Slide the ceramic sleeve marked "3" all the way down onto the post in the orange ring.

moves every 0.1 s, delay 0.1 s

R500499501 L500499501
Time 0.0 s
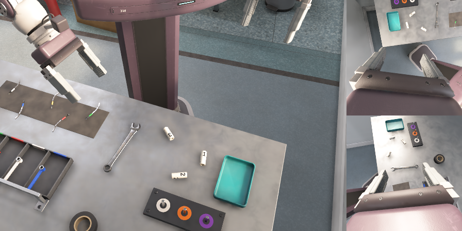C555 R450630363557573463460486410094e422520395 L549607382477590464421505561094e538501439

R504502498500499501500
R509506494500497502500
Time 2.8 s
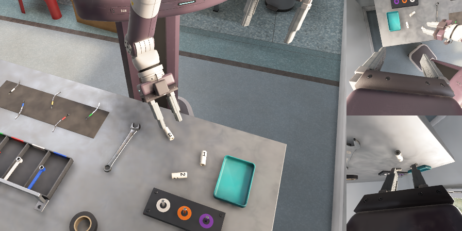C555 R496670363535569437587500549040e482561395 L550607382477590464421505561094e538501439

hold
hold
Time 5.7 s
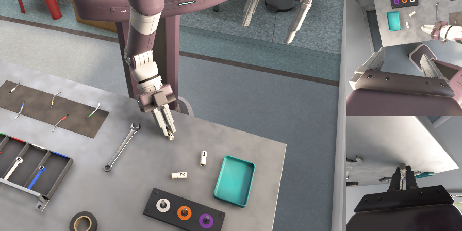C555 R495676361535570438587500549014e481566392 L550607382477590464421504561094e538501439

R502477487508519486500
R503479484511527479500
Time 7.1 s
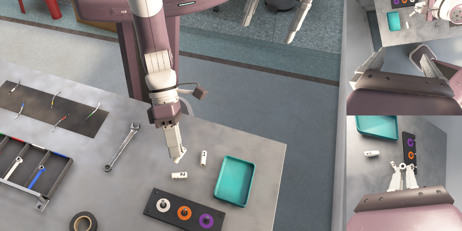C555 R500660331518572433466440427014e474554388 L550607382477590464421505561094e538501440

R504498479508537469500
R503500479507536470500
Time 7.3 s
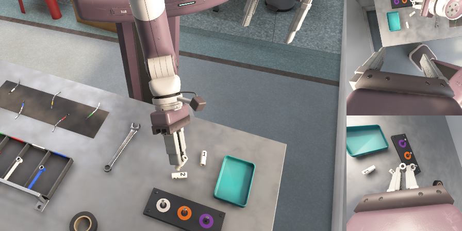C555 R501660327515572432434456439014e474555387 L550607382477590464421505561094e538501440

R503501479506535471500
R504502479504530476500
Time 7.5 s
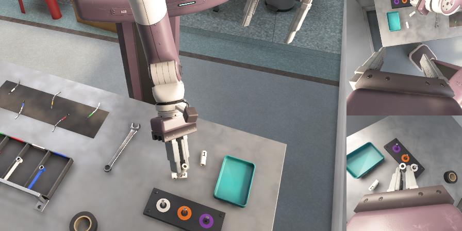C555 R502660322513572432412476459014e475558385 L550607382477590464421505561094e538501440

R504504479503523481500
R503506483502513489500
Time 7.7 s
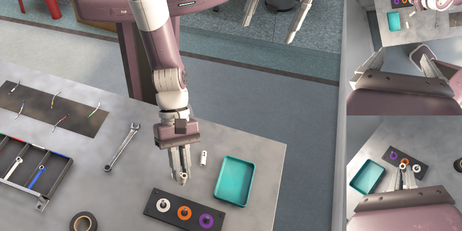C555 R503661317510572431403493478014e475561383 L550607382477590464421505561094e538501440

R502507488501504496500
R501504494
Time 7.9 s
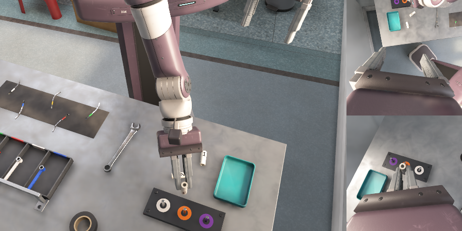C555 R504663313510572432401500486014e476563382 L550607382477590464421505561094e538501440

R500500498499500500500
hold
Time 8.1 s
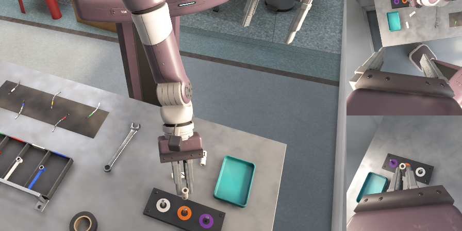C555 R504664312510572432401500486014e476564381 L550607382477590464421505561094e538501440

hold
hold
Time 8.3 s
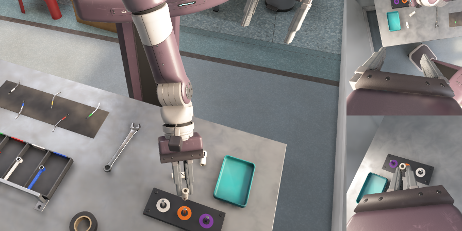C555 R504664312510572431401500486014e476564381 L550607382477590464421505561094e538501440

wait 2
R499500499
R499500497
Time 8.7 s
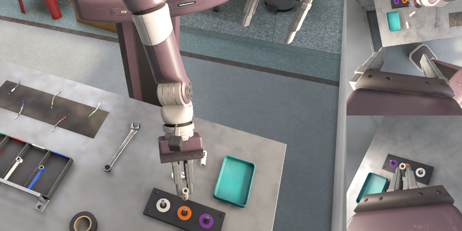C555 R504664312510572431401500486014e476564381 L550607382477590464421505561094e538501440

R499500494
R499501491
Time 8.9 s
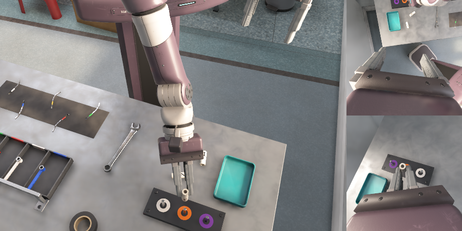C555 R504664311510572431401500486014e476565380 L550607382477590464421505561094e538501440

R499503491
R499505493
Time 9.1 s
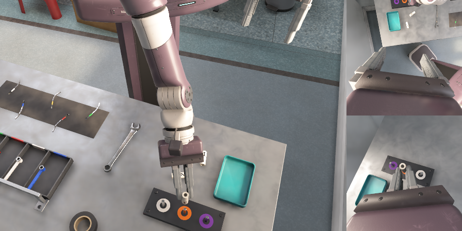C555 R504665308510572431401500486014e476566379 L550607382477590464421505561094e538501440

R500505495
R500505498
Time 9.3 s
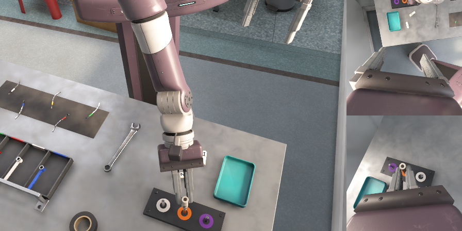C555 R504666307510572431401500486014e476567378 L550607382477590464421505561094e538501440

R499504501
R499503501
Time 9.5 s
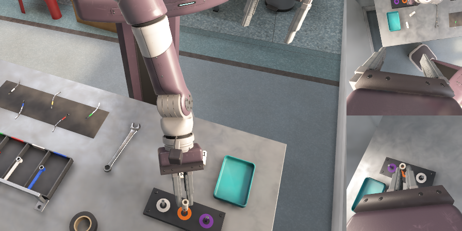C555 R504667306510572431401500486014e476569378 L550607382477590464421505561094e538501440

R499504501
R499505501
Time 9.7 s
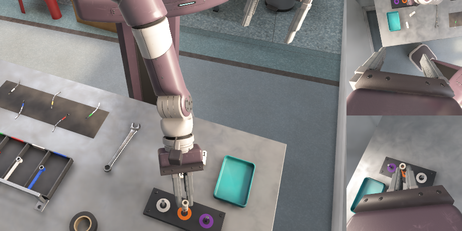C555 R504668306510572431401500486014e476570378 L550607382477590464421505561094e538501440

hold
hold
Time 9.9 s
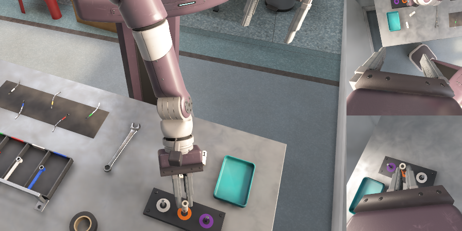C555 R504670306510572431401500486014e476570378 L550607382477590464421505561094e538501440

hold
hold
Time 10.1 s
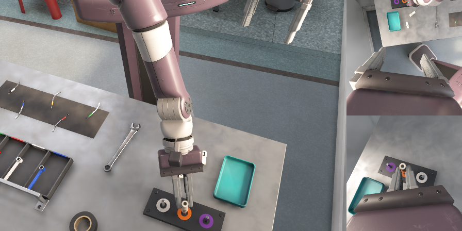C555 R504670306510572431401500486014e476570378 L550607382477590464421505561094e538501440

R499502501
R499505501
R499508501
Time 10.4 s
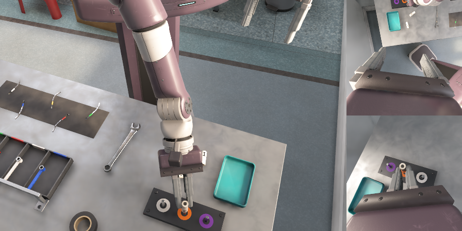C555 R504670306510572431401500486014e476572378 L550607382477590464421505561094e538501440

R499510501
R499509501
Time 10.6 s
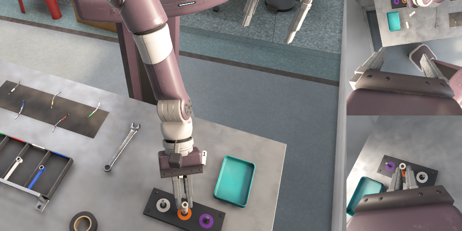C555 R504672306510572431401500486014e476574377 L550607382477590464421505561094e538501440

R499507501
R499505501
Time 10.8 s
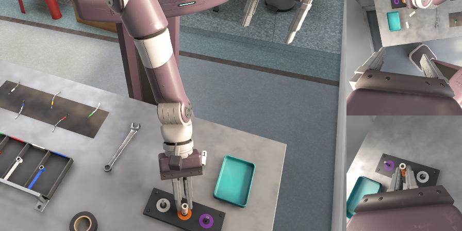C555 R504675306510572431401500486014e476575377 L550607382477590464421505561094e538501440

R499504501
hold
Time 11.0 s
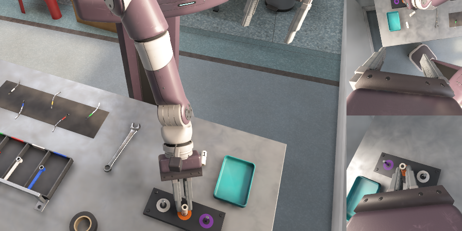C555 R504676306510572431401500486014e476576377 L550607382477590464421505561094e538501440

hold
hold
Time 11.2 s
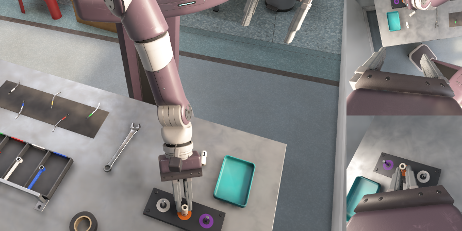C555 R504676306510572431401500486014e476576377 L550607382477590464421505561094e538501440

R499501501501500500514
hold
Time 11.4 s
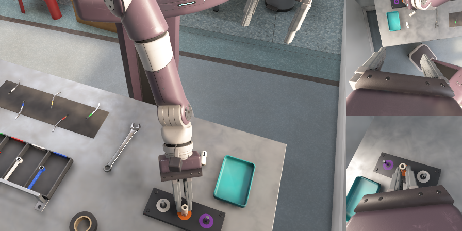C555 R504676306510572431401500486014e476576377 L550607382477590464421505561094e538501440

hold
hold
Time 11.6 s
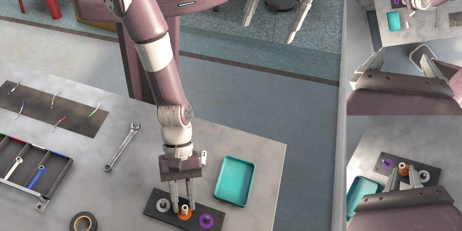C555 R504676306510572432401500486028e476577377 L550607382477590464421504561094e538501440

R499495502
R499489503
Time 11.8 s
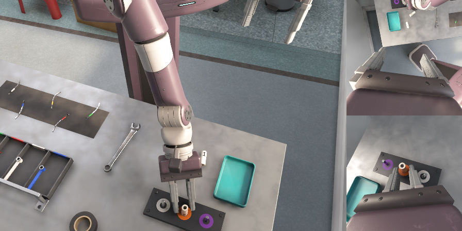C555 R504676307510572432401500486028e476576377 L550607382477590464421505561094e538501440

R499481505
R498475509
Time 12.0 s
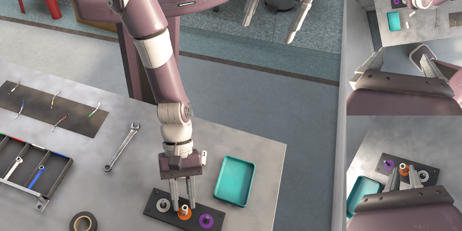C555 R504672307510572432401500486028e476572378 L550607382477590464421504561094e538501440

R497469514500500500532
R496465520
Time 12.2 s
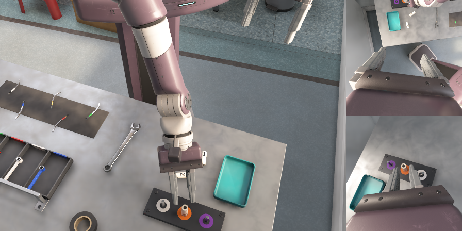C555 R504665310510572431401500486040e475566380 L550607382477590464421504561094e538501440

R496466522
R496472521
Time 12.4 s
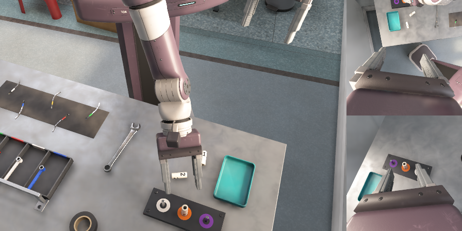C555 R503658315510572431401500485060e474558384 L550607382477590464421504561094e538501440

R496479518
R497485514
